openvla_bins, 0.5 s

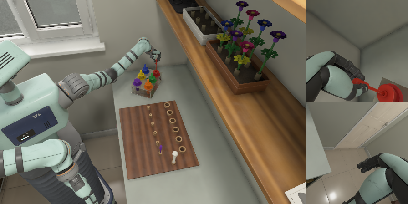R -215 315 703, -1 67 74, 66 56 -50, 81, tips 13 -10 103, 18 89 104, 3 90 105. L 24 -286 1476, 1 65 76, -75 51 -42, 6, tips 13 -30 104, 18 -48 105, 3 -50 105. Base. Camera 1096, 1 -67 -74

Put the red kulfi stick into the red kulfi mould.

128 128 128 128 128 128 255 128 128 128 128 128 128 128 128 128 127 162 165 128 128 128 0 128 128 128 128 128 128 128 128 128 128 128 128
